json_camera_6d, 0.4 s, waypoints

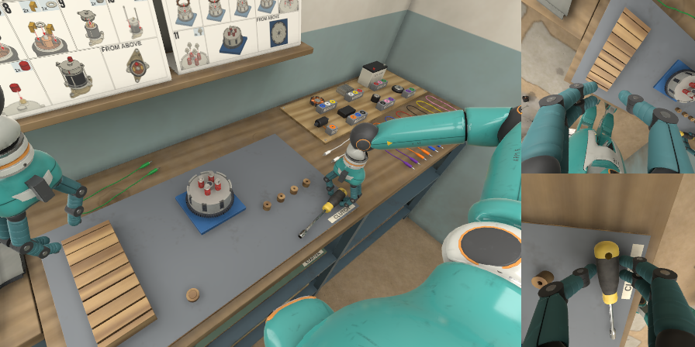R 239 70 868, -8 68 72, 72 54 -43, 30, tips 0 -24 146, 12 23 147, -12 23 146. L -308 87 430, -9 68 73, 39 -65 66, 30, tips 0 24 145, 12 -23 147, -12 -23 147. Base. Camera 692, 9 -68 -73
{"right": {"position": [0.239, 0.070, 0.868], "rotation": [0.687, -0.486, 0.540, 0.722, 0.543, -0.429], "gripper": 0.030, "thumb": [0.000, -0.024, 0.146], "index": [0.012, 0.023, 0.147], "middle": [-0.012, 0.023, 0.146]}, "left": {"position": [-0.308, 0.087, 0.430], "rotation": [-0.918, -0.340, 0.206, 0.387, -0.647, 0.657], "gripper": 0.030, "thumb": [0.000, 0.024, 0.145], "index": [0.012, -0.023, 0.147], "middle": [-0.012, -0.023, 0.147]}, "base": [0.000, 0.000, 0.000]}

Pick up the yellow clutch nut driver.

{"right": {"position": [0.239, 0.059, 0.853], "rotation": [0.687, -0.486, 0.540, 0.722, 0.543, -0.429], "gripper": 0.014, "thumb": [0.000, -0.018, 0.144], "index": [0.012, 0.019, 0.146], "middle": [-0.012, 0.020, 0.145]}, "left": {"position": [-0.308, 0.087, 0.430], "rotation": [-0.918, -0.340, 0.206, 0.387, -0.647, 0.657], "gripper": 0.030, "thumb": [0.000, 0.024, 0.145], "index": [0.012, -0.022, 0.147], "middle": [-0.012, -0.023, 0.147]}, "base": [0.000, 0.000, 0.000]}
